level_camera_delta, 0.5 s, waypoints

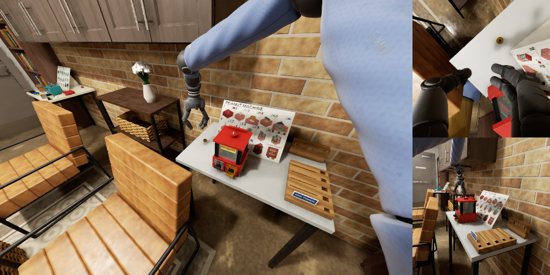R -66 424 684, 0 100 -1, 96 0 29, 41, tips 0 -32 177, 15 30 178, -15 31 178. Base. Head 4 37. Camera 587, -1 60 80, 100 2 0

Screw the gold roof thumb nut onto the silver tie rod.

R545638590500462500499t500500500i500501500m500501500 B500500500
